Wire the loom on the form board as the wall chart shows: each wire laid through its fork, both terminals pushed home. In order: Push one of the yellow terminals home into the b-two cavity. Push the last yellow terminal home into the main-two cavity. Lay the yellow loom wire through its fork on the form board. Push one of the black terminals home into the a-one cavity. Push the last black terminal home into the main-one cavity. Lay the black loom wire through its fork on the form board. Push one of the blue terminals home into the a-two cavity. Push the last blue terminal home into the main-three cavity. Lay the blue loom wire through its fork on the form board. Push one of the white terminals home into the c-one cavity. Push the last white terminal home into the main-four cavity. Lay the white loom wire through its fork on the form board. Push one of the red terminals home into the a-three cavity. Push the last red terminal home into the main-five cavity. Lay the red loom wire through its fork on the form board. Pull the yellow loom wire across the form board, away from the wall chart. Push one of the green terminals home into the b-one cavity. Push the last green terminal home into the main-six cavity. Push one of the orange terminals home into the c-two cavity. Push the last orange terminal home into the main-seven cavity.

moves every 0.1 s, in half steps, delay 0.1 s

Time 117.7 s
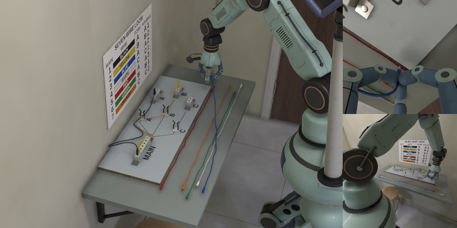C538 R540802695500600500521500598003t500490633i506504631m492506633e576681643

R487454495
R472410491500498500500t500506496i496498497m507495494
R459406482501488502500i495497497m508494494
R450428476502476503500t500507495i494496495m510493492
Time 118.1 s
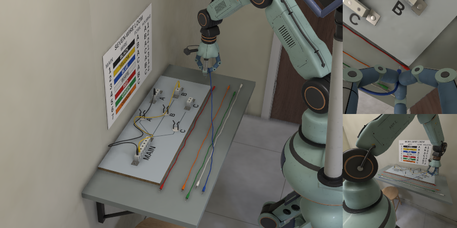C538 R536790693500600501519499598002t500490633i506504631m492506633e577676639

R427452468506456505500t500508495i493496495
R411478459509438506500
R399492453510426508500i492496494m511492491
R395498451511422509500t500509494i492495494
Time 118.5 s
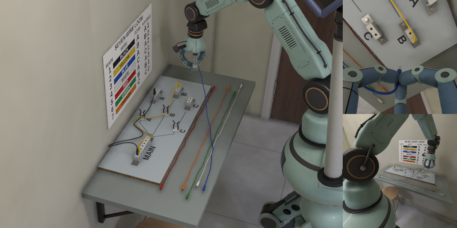C538 R518781685495600505481494598002t500490633i506504631m492506633e574672631

R395502451512420511500
R399506453511422512500
R413516465508434509500
R431530482507450507500
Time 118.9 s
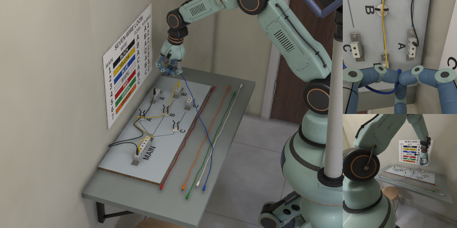C538 R496782675484598508431483570002t500490633i506504631m492506633e567675626

R458552502503470505500
R481562518501488504500
R493542517
hold
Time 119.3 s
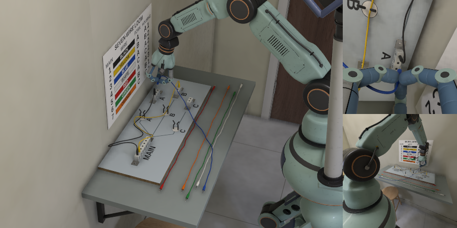C538 R487793675480598506419480555002t500490633i506504631m492506633e560684629

hold
hold
R502518506
R502534510
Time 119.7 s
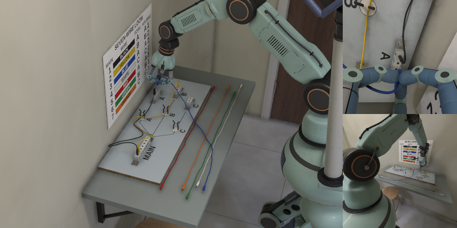C538 R487793676479598507419479555002t500490633i506504631m492506633e560685630

R500534514
R499528516
R497522514
R497516509
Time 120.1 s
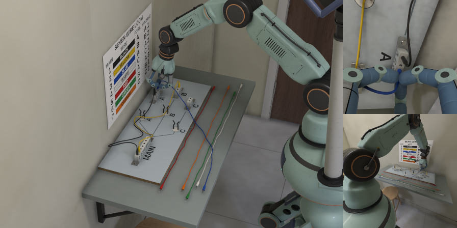C538 R487801679480598506419479555002t500490633i506504631m492506633e558690632

R496512505
R495508503
R490508502
R486510500
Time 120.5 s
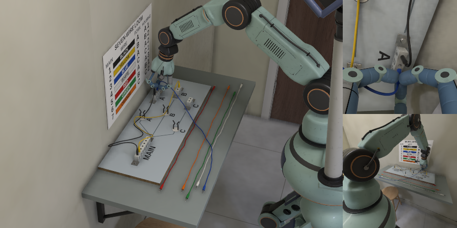C538 R487802680479598507419479555002t500490633i506504631m492506633e557693634

R490508500
hold
hold
hold
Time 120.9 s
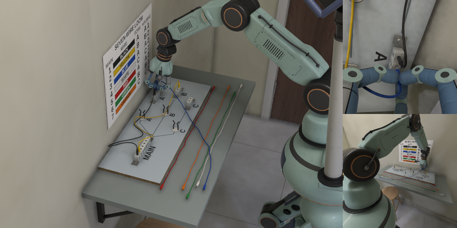C538 R485803680480598507419479555003t500490632i506504631m492507633e556694634

R496508498
R498508497
R501510497
R502512499
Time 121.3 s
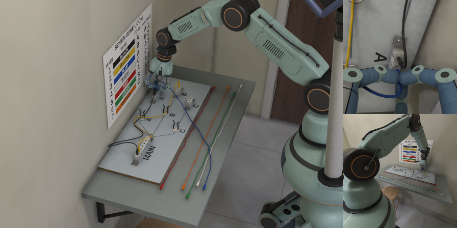C538 R485803680479598507419479555003t500490632i506504631m493507633e556694634

hold
R499510503
R498510504
R498512504
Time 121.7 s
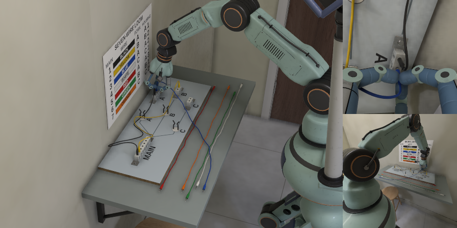C538 R485803680479598507419479555003t500490632i507504631m493507633e556694634

R497514502
R498516501
hold
hold
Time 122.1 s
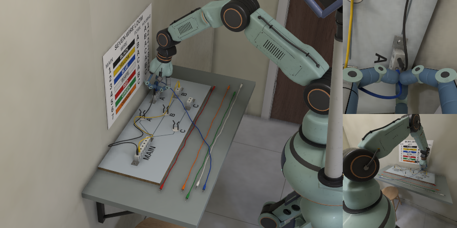C538 R485804680479598507419479555003t500490632i507504631m493508633e556694634

R498510501t500510494i489493491m513489488
R498506501t500515490i483490485m519486482
R498504501t500516488i482489482m520485479
R498502501
R500502500
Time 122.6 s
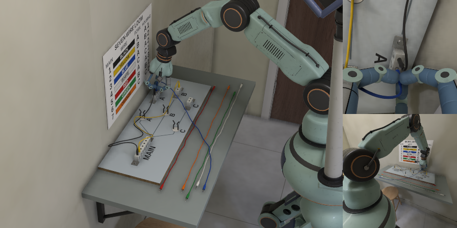C538 R485804680479598507419479555003t500490632i507504631m493507633e556694634

R499504498
R500504500
R502506503
R501508504
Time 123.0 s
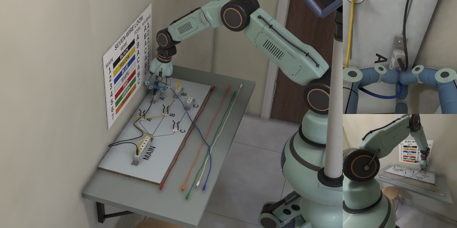C538 R485804680479598507419479555003t500490632i507504631m493507633e556694634

R498510504
R497512502
R498516501
R498524501
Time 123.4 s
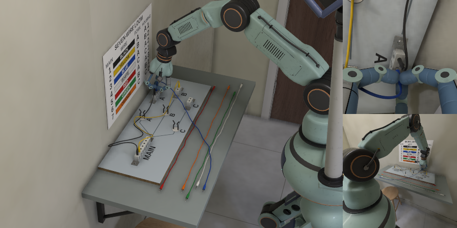C538 R485804680479598507419479555003t500490632i507504631m493508633e556694634

R498532501
R500532500
hold
R498530501
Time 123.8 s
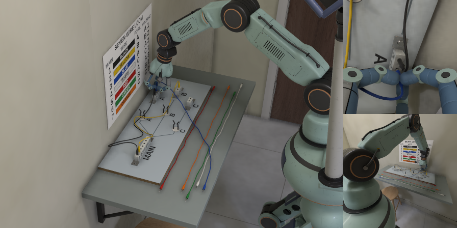C538 R485804680479597507419478555003t500491630i507505631m493509633e556695634

hold
R500528500
R500516500
R500504500
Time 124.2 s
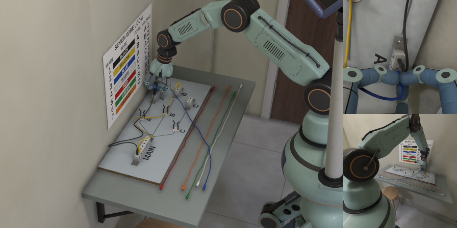C538 R485804680479597508419478555003t500491630i507505631m493509633e556695634

R498502501499500498500
R499502503
hold
hold
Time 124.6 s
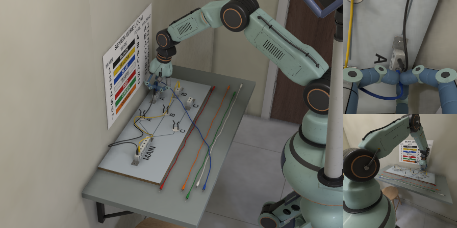C538 R485804680480598507419479555003t500491631i507505631m493508633e556694634

R500500500
hold
R501500497
hold
